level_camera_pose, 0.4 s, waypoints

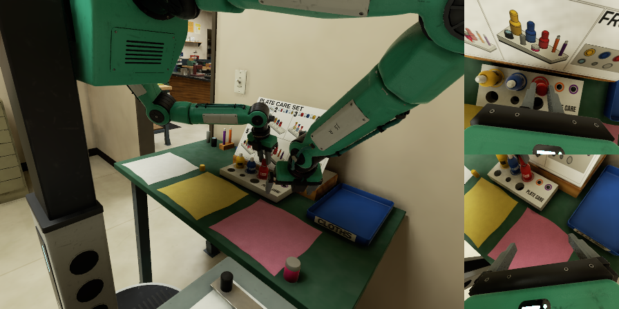R 186 362 638, 0 83 55, 100 -1 2, 110. L 156 397 932, 24 94 25, 72 0 -69, 24. Base. Camera 507, 2 38 93, 100 -6 0
R546590409500583555600499502110 L539599483524594525572500431024 B500500500

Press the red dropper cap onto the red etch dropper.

L539602483524594525572500431000
